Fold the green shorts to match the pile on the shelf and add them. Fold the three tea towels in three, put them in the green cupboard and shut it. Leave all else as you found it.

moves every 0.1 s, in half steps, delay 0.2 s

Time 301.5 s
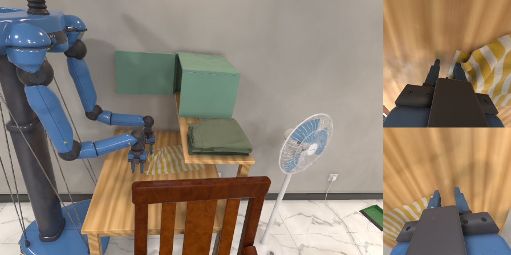C528 R446722517500600500400500496036e380661473 L451731578500600500600500500035e372661572

L498506500
hold
hold
hold
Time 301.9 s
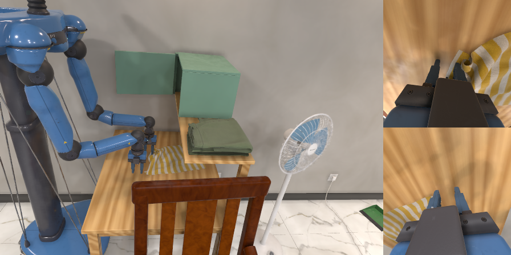C528 R446722517500600500400500496036e380661473 L453732578501600500600499500035e373661572

L492502499500500506500
L484500499501500510500
L472502498501500508500
L464502499
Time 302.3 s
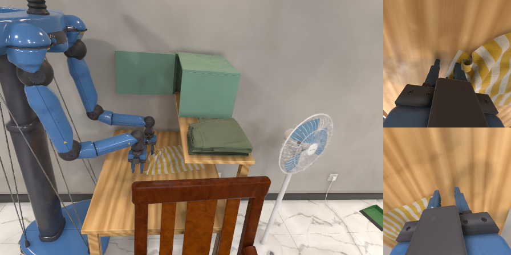C528 R446722517500600500400500496036e380661473 L452732578500600500600500500036e373661572

L460502499
L462502501
L470502500
L478500500
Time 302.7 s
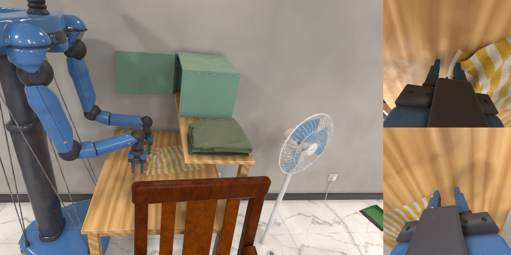C528 R446722517500600500400500496036e380661473 L446731577497600500600503500036e368662572

L488494501500500500500
L498486504500500498500
L513486507500500496500
L521492508500500496500
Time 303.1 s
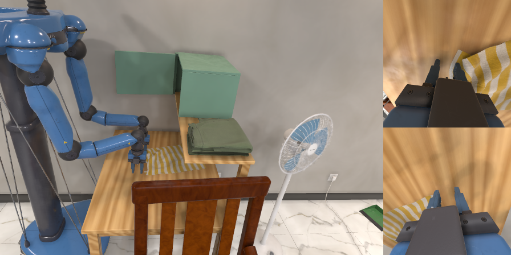C528 R446722517500600500400500496036e380661473 L441731578497600500600503500035e363663571

L517498507
hold
hold
hold
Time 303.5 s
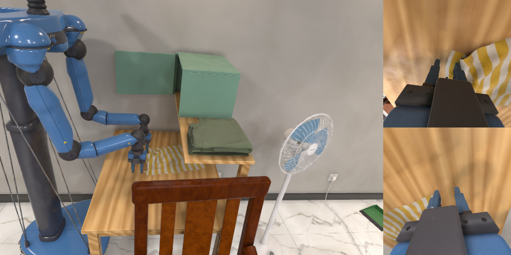C528 R446722517500600500400500496036e380661473 L444729579500600500600500500035e365662572

hold
hold
L500500502
L505502508500506496500
L507508512500510494500
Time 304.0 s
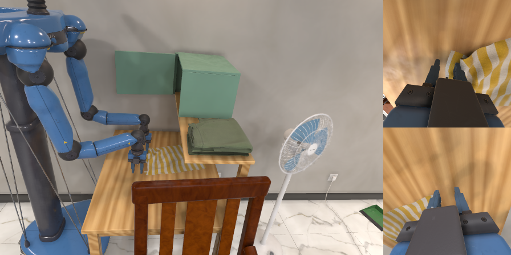C528 R446722517500600500400500496036e380661473 L444729579500600500600500500035e365662572

L503512508500508496500
L500512502
L500508500
hold
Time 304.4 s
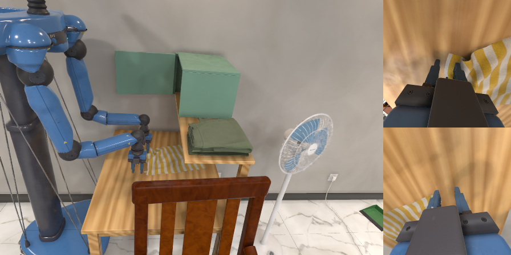C528 R446722517500600500400500496036e380661473 L445731581503600499600497495035e365662572

hold
L500502500500500500493
L502502500500500500486
L504502500
L508502499500500500479
L508502499
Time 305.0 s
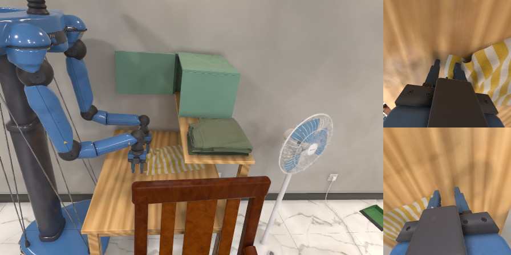C528 R446722517500600500400500496036e380661473 L445732581503600500600497495032e365662572

L508502499500500498492
L508502499
L508502499500500498500
L510504499
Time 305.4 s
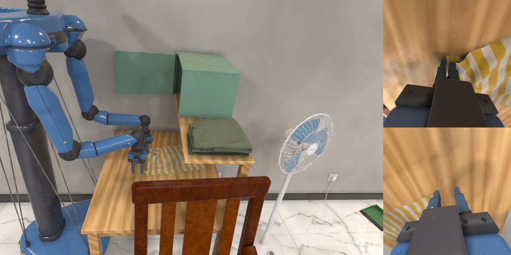C528 R446722517500600500400500496036e380661473 L447731581504600500600496495007e366662572

L508504499
L506502500500500500495
hold
hold
